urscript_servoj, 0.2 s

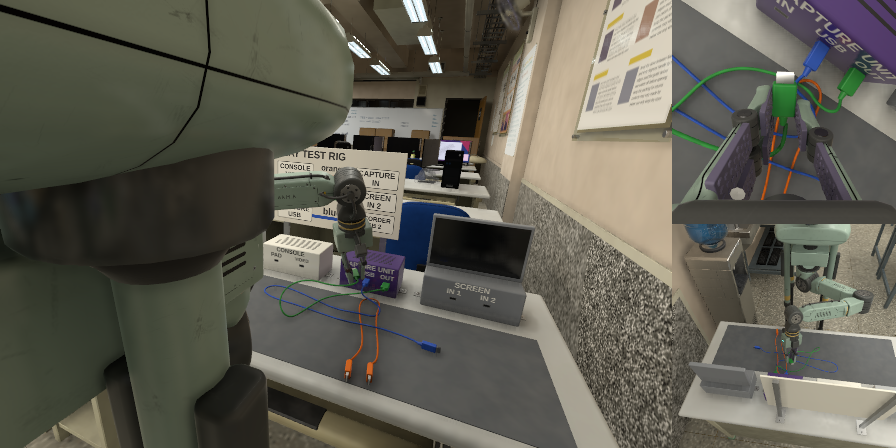R joints -55 100 77 120 -89 -88 -99, 704 -50 93, 31 -3 -95, 51 -84 19, 19. Torso joints 533. Base. Camera 8 -247 435, 90 33 -28, 36 -93 5
servoj([-0.9653, 1.7381, 1.3392, 2.0947, -1.5575, -1.5312, -1.7210])
rq_move(215)
set_torso([0.533])
set_base([0.000, 0.000, 0.0000])

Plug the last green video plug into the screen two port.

servoj([-0.8256, 1.7369, 1.3495, 2.0606, -1.5407, -1.5171, -1.7251])
rq_move(234)
set_base([0.000, 0.000, 0.0002])
